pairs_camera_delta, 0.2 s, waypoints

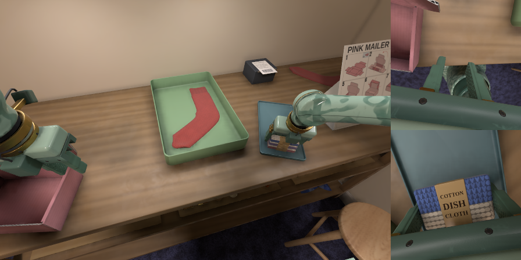R 307 37 632, 6 45 89, 97 18 -16, 91. L -265 81 376, 9 55 83, 99 -10 -4, 34. Base. Head -11 48. Camera 1318, 0 -66 -75

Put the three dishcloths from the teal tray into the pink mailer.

R: position x=-2 y=-21 z=-22 grip=-7 | base forward=+0 left=+0 turn_left=+0.0
